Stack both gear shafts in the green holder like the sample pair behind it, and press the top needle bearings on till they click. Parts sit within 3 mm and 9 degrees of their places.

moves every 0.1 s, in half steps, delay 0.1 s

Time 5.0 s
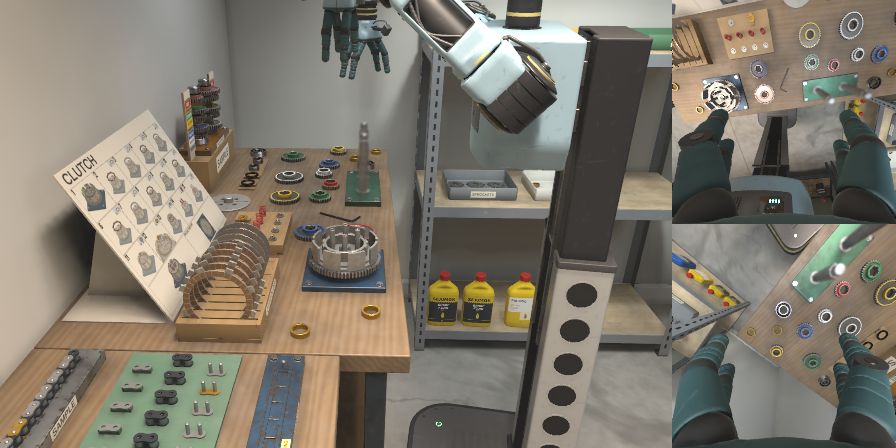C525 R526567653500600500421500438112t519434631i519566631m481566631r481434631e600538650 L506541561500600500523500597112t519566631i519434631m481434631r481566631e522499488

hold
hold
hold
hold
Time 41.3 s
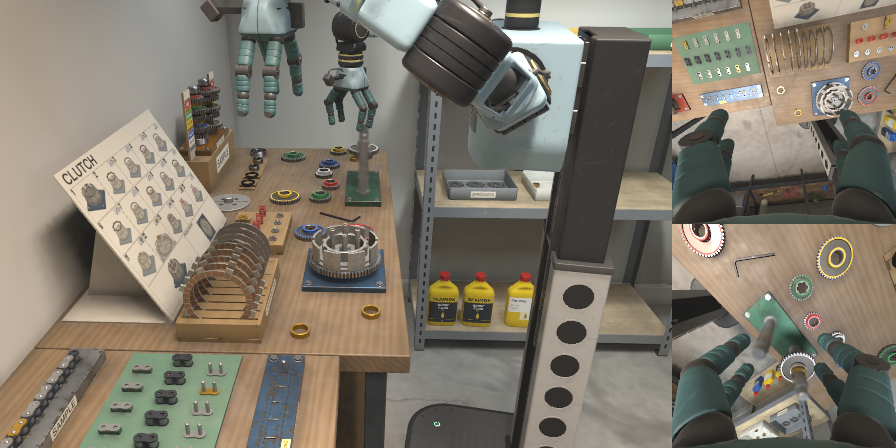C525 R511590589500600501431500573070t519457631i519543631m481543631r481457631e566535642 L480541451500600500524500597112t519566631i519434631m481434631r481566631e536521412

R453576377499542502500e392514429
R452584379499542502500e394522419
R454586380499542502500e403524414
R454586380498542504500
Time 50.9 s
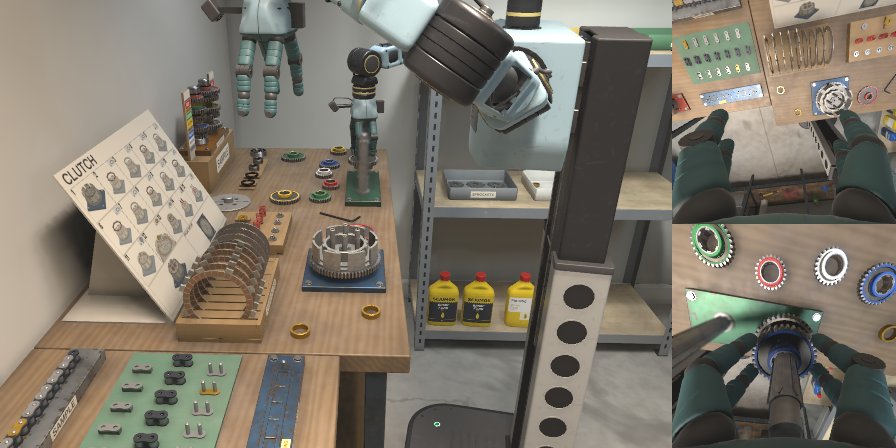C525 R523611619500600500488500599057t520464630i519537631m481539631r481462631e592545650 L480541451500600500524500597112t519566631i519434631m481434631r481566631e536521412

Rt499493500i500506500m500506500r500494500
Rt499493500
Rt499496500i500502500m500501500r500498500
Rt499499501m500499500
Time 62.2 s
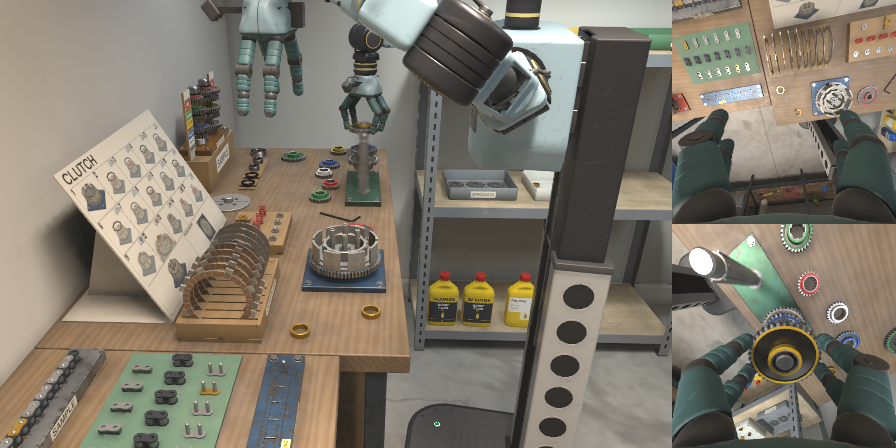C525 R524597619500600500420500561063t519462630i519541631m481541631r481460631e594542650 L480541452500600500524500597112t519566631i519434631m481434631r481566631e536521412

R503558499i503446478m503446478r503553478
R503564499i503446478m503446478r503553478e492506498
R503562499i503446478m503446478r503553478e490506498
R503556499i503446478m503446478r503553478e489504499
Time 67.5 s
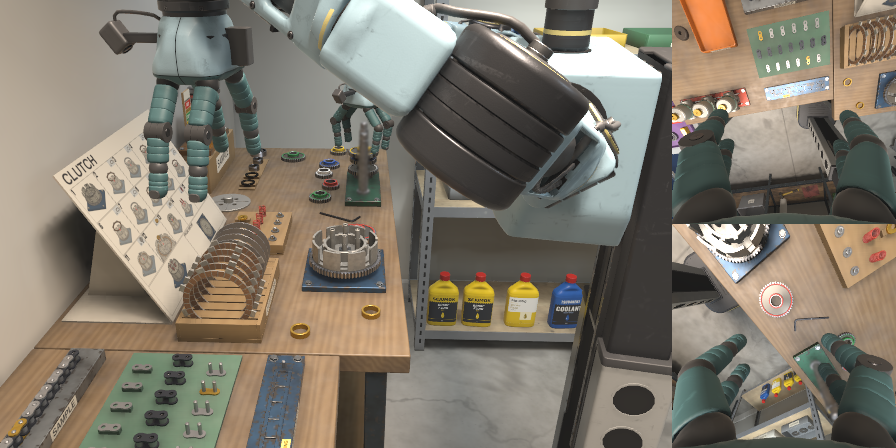C525 R518587548500600500421500561077t519453631i519547631m481547631r481452631e588540579 L471541382500600500525500597112t519566631i519434631m481434631r481566631e526520342

hold
hold
hold
R499492484t500504500i500496500m500494501r500506501
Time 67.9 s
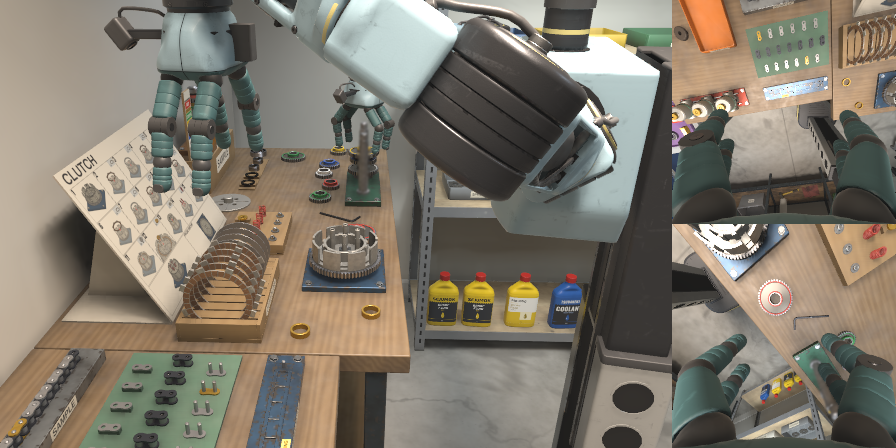C525 R518587549500600500421500561077t519453631i519547631m481547631r481452631e588540579 L472541383500600500525500597112t519566631i519434631m481434631r481566631e526520342

R495490472t500511500i500488500m500487501r500513501
R485498441t500511500m500488500r500513500
R476510408t500511500i500488500m500489500r500512500
R468522378t500504499i500493499m500494499r500507499
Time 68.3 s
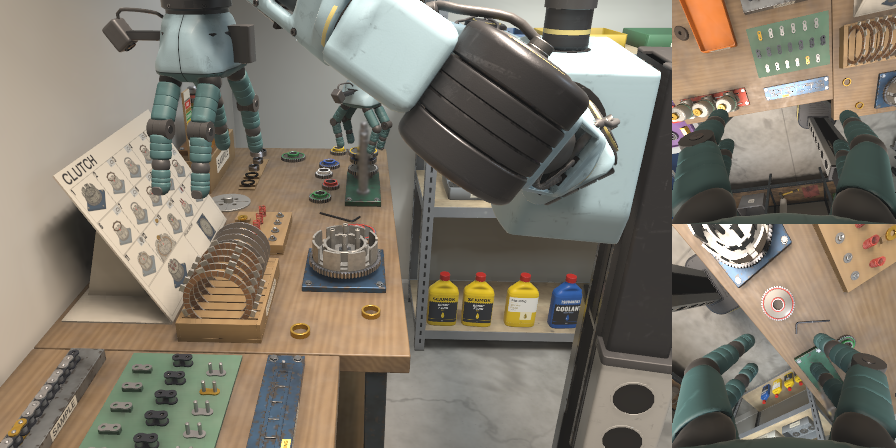C525 R516586542500600500421500561055t519465631i519536631m481536631r481465631e583539579 L472541383500600500525500597112t519566631i519434631m481434631r481566631e526520342

R464530363t500520495i500470492m500471492r500529492
R465536356t500506499i500492499m500491499r500508499e382490464
R466538354499498502500t500521494i500471490m500471490r500529490
R466540354t500493502i500511503m500511503r500489503
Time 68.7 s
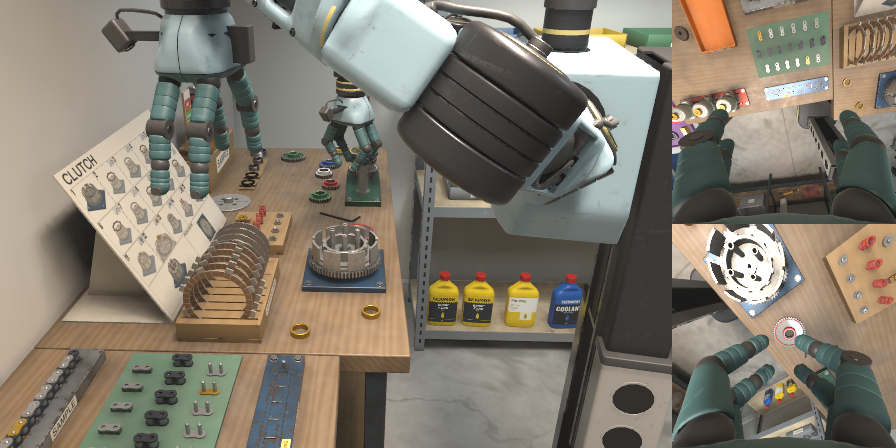C525 R510591521500600501421500561022t519479629i519517628m481517628r481483628e565538574 L471541382500600500525500597112t519566631i519434631m481434631r481566631e526520342

R465540356
R463540355
R463540355e386506408
R464540354
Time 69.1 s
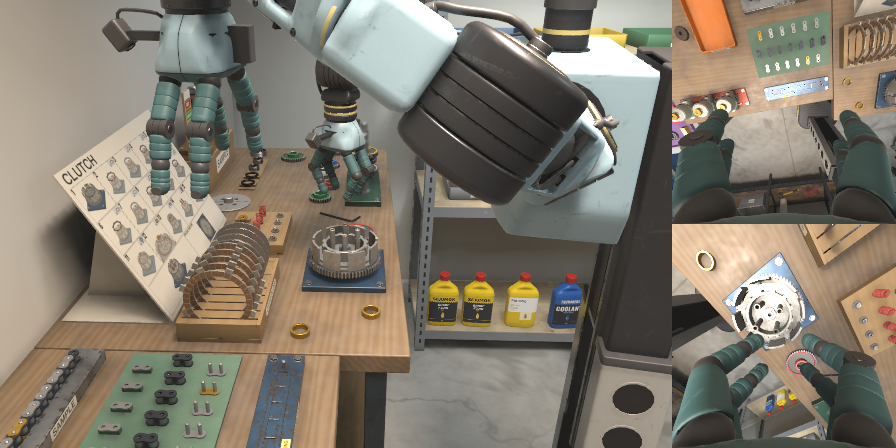C525 R504598500500600501421500561041t519471631i519528631m481528631r481472631e547538563 L472541382500600500525500597112t519566631i519434631m481434631r481566631e526520342

R465542356m500501500
R466548359
R467554362
R467564366
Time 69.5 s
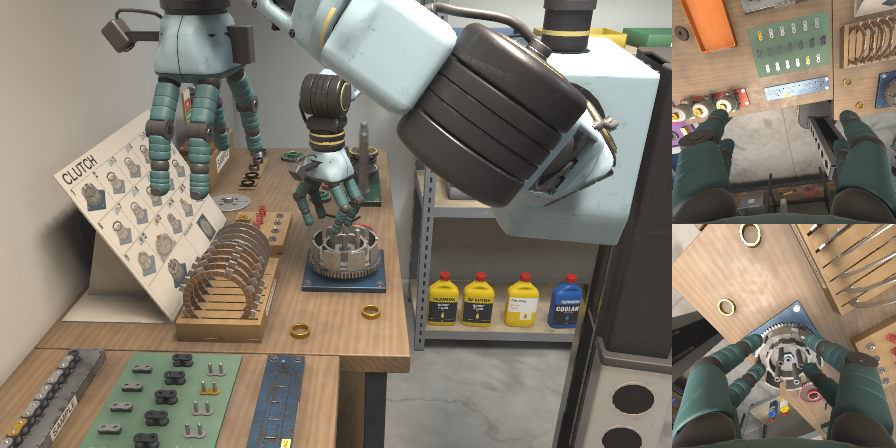C525 R498604478501600501421500561043t519470631i519529631m481529631r481471631e532541546 L471541382500600500525500597112t519566631i519434631m481434631r481566631e526520342

R467574370
R468586378499498502500e459548378
R471590386e471550381
R479582407e481544397
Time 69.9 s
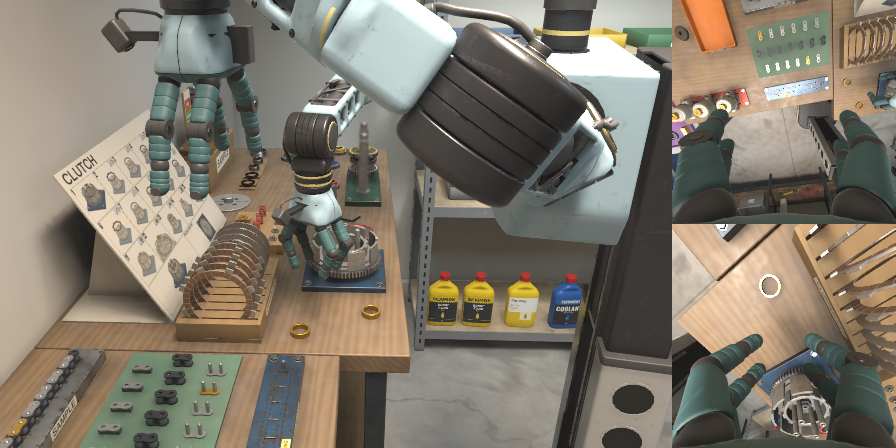C525 R493616459501600501420500560043t519470631i519529631m481529631r481471631e524548527 L471541382500600500525500597112t519566631i519434631m481434631r481566631e526520342

R483568431
R491542458
hold
R500508496
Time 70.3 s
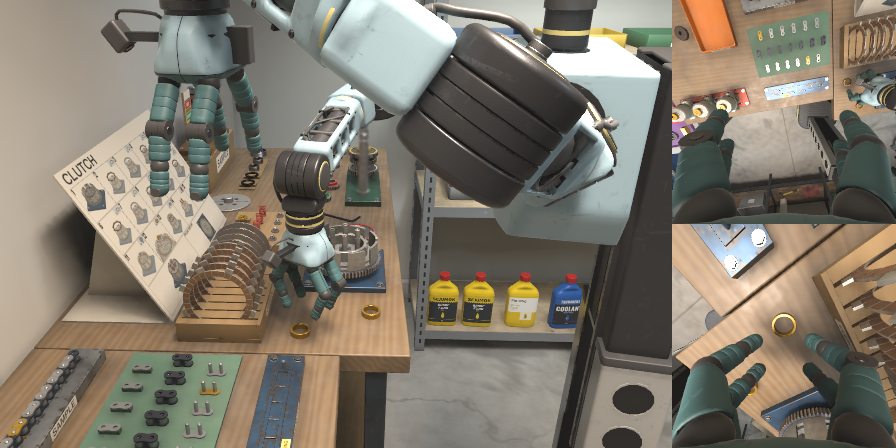C525 R491625450501600501420500560043t519470631i519529631m481529631r481471631e523553517 L471541382500600500525500597112t519566631i519434631m481434631r481566631e526520342

hold
hold
R502500501
R502502501
R502516501497500501500
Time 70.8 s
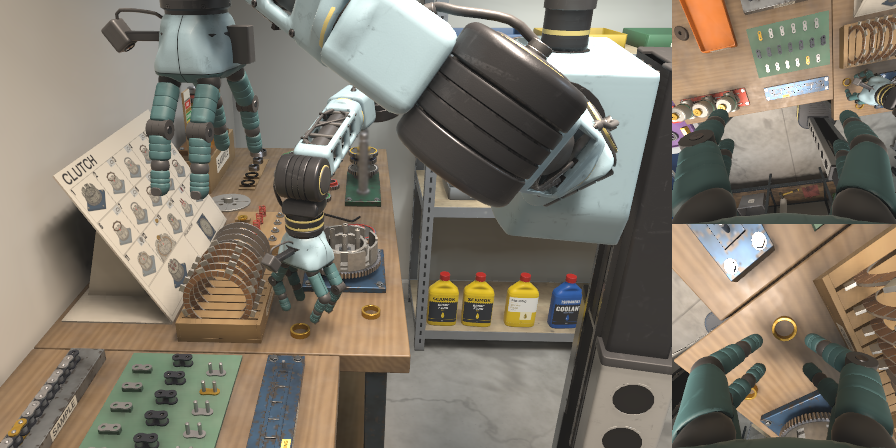C525 R490625450500600501420500560043t519470631i519529631m481529631r481471631e523553517 L471541382500600500525500597112t519566631i519434631m481434631r481566631e526520342

R501532503
R501544503
R501546503
R501536503499500502500
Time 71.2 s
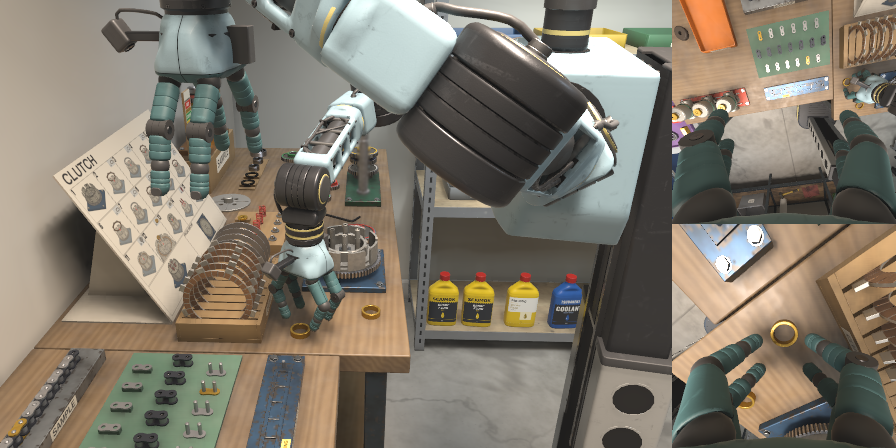C525 R490631450500600500420500560043t519470631i519529631m481529631r481471631e524556516 L472541382500600500525500597112t519566631i519434631m481434631r481566631e526520342

R502522501t500505500i500495500m500495500r500505500
R502510501499498502500
R502504501500496500500i500495500m500495500r500505500
Rt500504500i500495500m500495500r500505500
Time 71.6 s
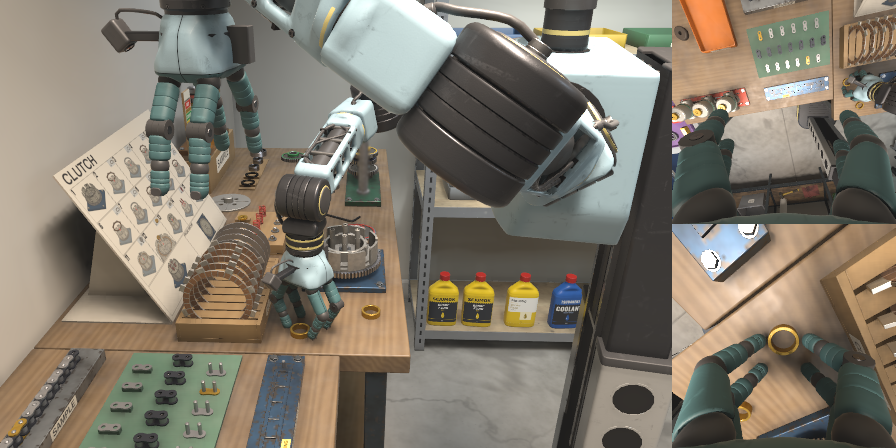C525 R490633450499600500420500559034t519475631i519525631m481526631r481474631e524557516 L472541382500600500525500597112t519566631i519434631m481434631r481566631e526520342

Rt500500501i500499500m500499500r500501500
Rt500510497i500484495m500484495r500516495
Rt500522491i500467485m500466485r500533485
Rt500530485i500457474m500458474r500542475
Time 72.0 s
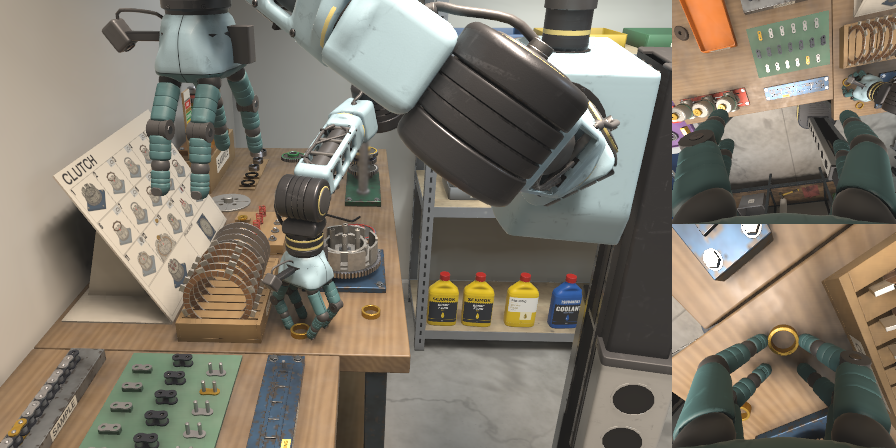C525 R490634450500600500419500559026t519478630i519521630m481506625r481494625e524558515 L471541382500600500525500597112t519566631i519434631m481434631r481566631e526520342

Rt500526489i500462479m500473484r500526485
Rt500522492i500466484m500486493r500514493
Rt500518494i500472488m500491496r500509496
Rt500515496i500476491m500495499r500505499
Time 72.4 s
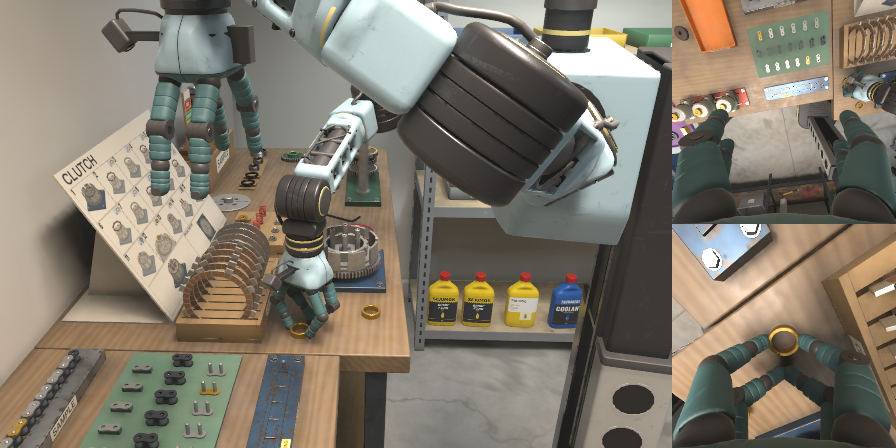C525 R490634450499600500419500559026t519479630i519521630m481506625r481495625e524558516 L472541382500600500525500597112t519566631i519434631m481434631r481566631e526520342

Rt500512497i500480493m500498500r500501500
R503498503t500509498i500485496m500503502r500497502
R503482508t500507499i500489497m500505502r500494502
R505462518t500505499i500491498m500507502r500493502
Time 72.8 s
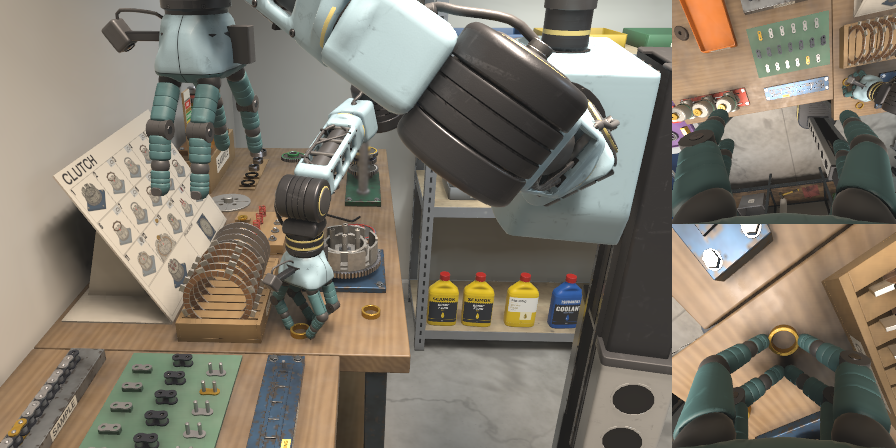C525 R490633450500600500419500559028t519478631i519522631m481508627r481492627e524557516 L472541382500600500525500597112t519566631i519434631m481434631r481566631e526520342

R511434543t500504499i500493498m500508502r500492502e499456550
R517410569t500504499i500494499m500507502r500493502
R522398591t500503500r500495502
R523394603t500506499i500490498m500499500r500501500
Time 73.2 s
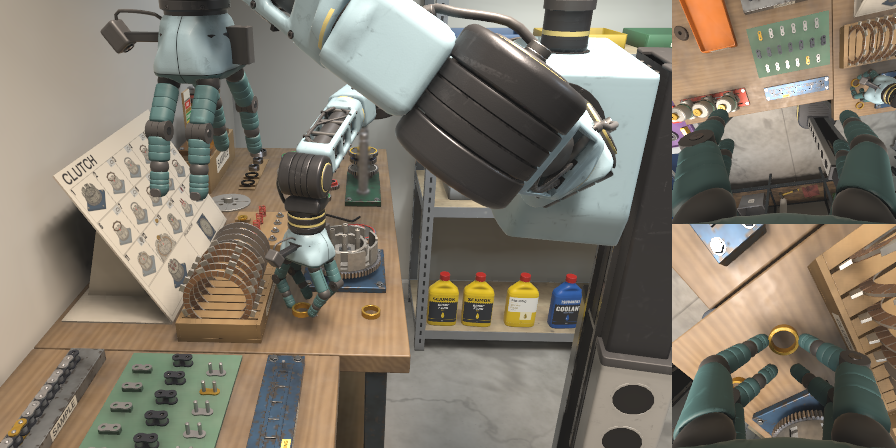C525 R491622458499600499419500559029t519477631i519522631m481516629r481484629e524550526 L471541382500600500525500597112t519566631i519434631m481434631r481566631e526520342

R523402603t500509498i500486496m500494498r500506498
R523414603i500487496r500506498
R524432610t500507498i500490497m500499500r500502500
R527450623t500505499i500492498m500503501r500497501e557472601
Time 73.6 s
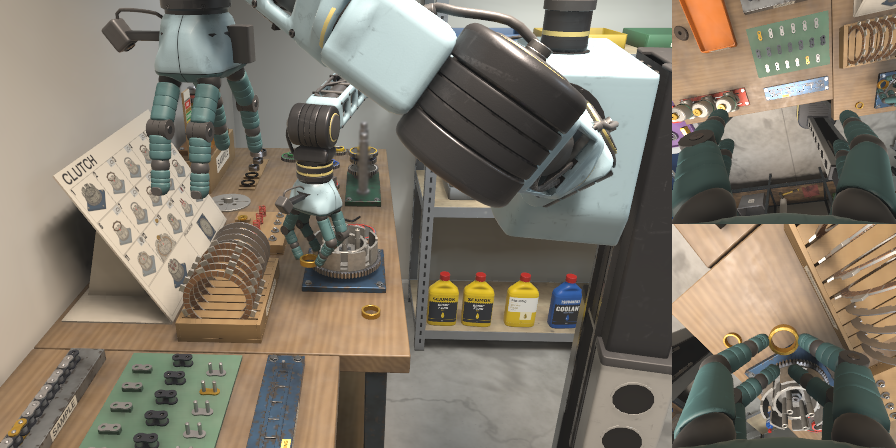C525 R495609473499600499419500559028t519478631i519522631m481511628r481488628e530543541 L472541382500600500525500597112t519566631i519434631m481434631r481566631e526520342

R531462635t500504499i500494498m500505502r500495502e569476604
R533470645t500503499m500505501r500495501e584480609
R535472650i500495499m500504501r500496501e592484602
R535474650t500502499i500495499m500504501r500496501
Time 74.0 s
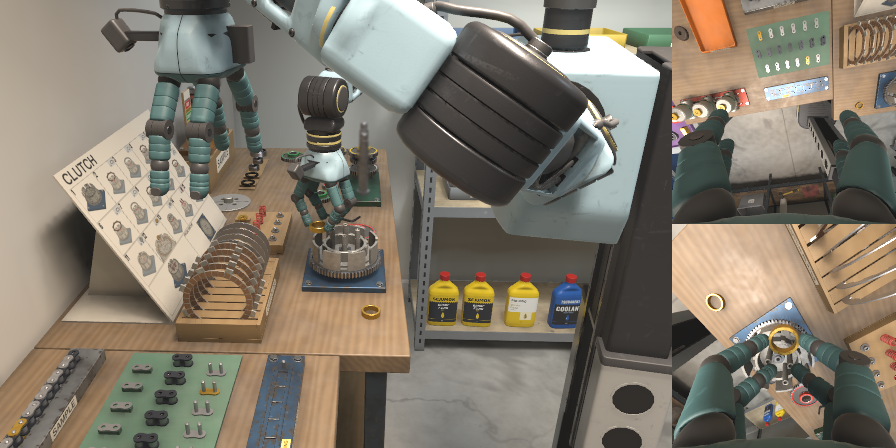C525 R499603494499600499419500558029t519477631i519522631m481517630r481483630e541540558 L472541382500600500525500597112t519566631i519434631m481434631r481566631e526520342

R535474650t500504499i500494498m500501500r500499500
R535474650t500507498i500490497m500496499r500504499
R534474652501502498500t500509497i500486495m500491497r500509497
R534474652t500510497i500484495m500490497r500510497
